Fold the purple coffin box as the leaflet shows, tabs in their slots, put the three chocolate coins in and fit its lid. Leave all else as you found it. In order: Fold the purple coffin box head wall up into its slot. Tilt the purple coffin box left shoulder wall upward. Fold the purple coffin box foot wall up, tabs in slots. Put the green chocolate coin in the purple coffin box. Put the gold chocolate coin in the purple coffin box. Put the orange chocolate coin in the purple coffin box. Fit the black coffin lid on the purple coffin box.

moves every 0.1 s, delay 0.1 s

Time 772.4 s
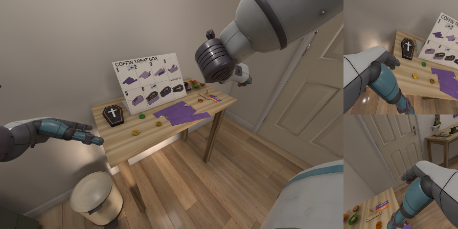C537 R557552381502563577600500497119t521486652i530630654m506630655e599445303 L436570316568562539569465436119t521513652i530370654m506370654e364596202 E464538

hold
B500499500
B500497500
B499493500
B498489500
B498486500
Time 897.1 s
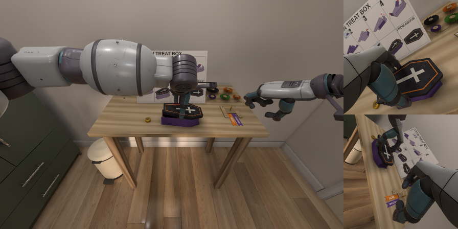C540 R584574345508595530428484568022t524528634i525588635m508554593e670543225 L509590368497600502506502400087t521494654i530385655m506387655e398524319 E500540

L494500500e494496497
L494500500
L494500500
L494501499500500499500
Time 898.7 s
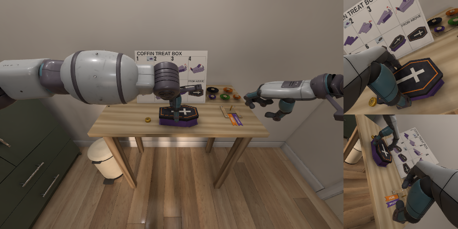C540 R584574345508595530428484568022t524528634i525588635m508554593e670543225 L503594368510599502506502400087t521494654i530385655m506387655e386529313 E500540

L499505500
L499505500500500499500
L500505500
L500505500
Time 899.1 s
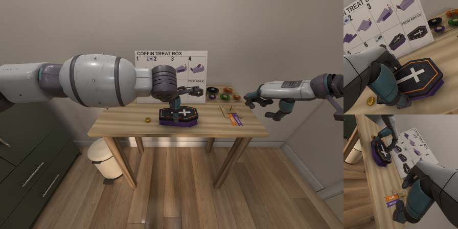C540 R584574345508595530428484568022t524528634i525588635m508554593e670543225 L503596368513599502506502400087t522494654i530385655m506387655e385532313 E500540

hold
L500500500
hold
hold
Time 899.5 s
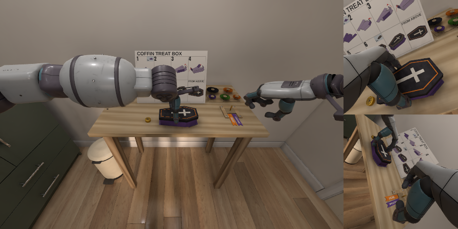C540 R584574345508595530428484568022t524528634i525588635m508554593e670543225 L503596368513599502506501400088t521494654i530385655m506387655e385532313 E500540

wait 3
Lt501491500i499507500m500502499
L500502500t500498500i500502500m500501500
Lt500501500i500499500m500499500
L500501500
Lt500501500i500499500m500499500
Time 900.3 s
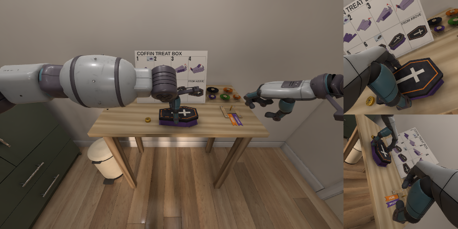C540 R584574345508595530428484568022t524528634i525588635m508554593e670543225 L503597368513599502506501400090t521496654i530384655m506387654e385532313 E500540

L500499500i500499500m500498500
L500492500t500503500i500496500m500496500
L500483499t500509500i500493500m500491500
L499473496501500500500t500511500i500493500m500489500
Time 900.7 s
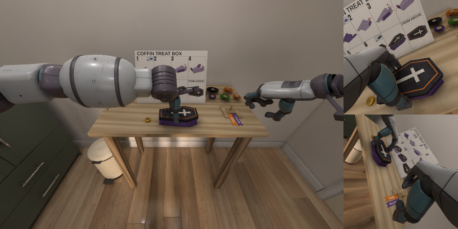C540 R584574344508595530428484568022t524528634i525588635m508554593e670543225 L503596368513599502506502400094t521497654i530381655m506385654e385532312 E500540

L497468491503500500500t500513499i500495500m500488500e497482496
L494466482506499501500t500509498i500495499m500492500e492478493
L491469472509499502500
L489472469510499502500
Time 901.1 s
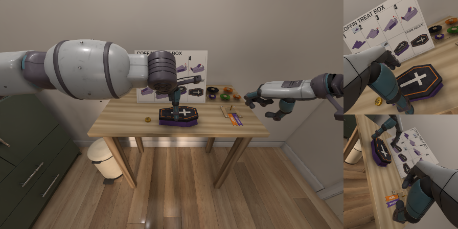C540 R584574344507595530428484568022t524528634i525588635m508554593e670543225 L502583365512599507507506400119t521511653i530373654m506371655e383525311 E500540

L489476471510500502500
L492481477508500502500i500499500e493486494
L495487484505499502500
L498494491
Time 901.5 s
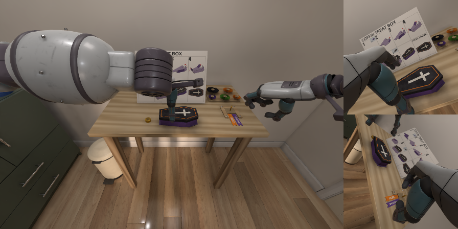C540 R584574345508595530428484568022t524528634i525588635m508554593e670543225 L498573354510597521507520402119t521514652i530371654m506370655e378520307 E500540

hold
hold
hold
hold
